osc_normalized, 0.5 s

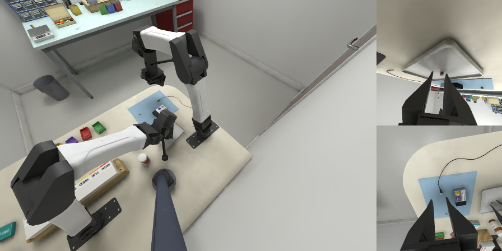R 411 -291 121, 0 13 -99, -100 -7 -1, 30. L 181 -149 19, 45 -45 -77, 73 68 2, 28. Camera -111 -43 627, 37 -32 -87, -66 -75 0

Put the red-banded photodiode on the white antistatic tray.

[0.000, 0.000, 0.000, 0.000, 0.000, 0.000, 0.20, -0.065, -0.003, 0.408, -0.040, -0.009, -0.015, 0.27]
